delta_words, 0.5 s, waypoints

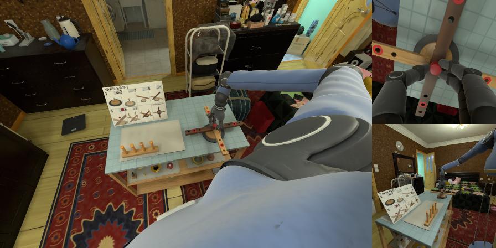R 204 837 622, 1 100 -3, -42 3 91, 18, tips 0 -20 176, 15 20 178, -15 21 178. Base. Head -34 52. Camera 940, 0 80 60, 100 0 0

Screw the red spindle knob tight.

R right 0 tipaway 0 open 6t500496501i500504500m500504500 B500500500
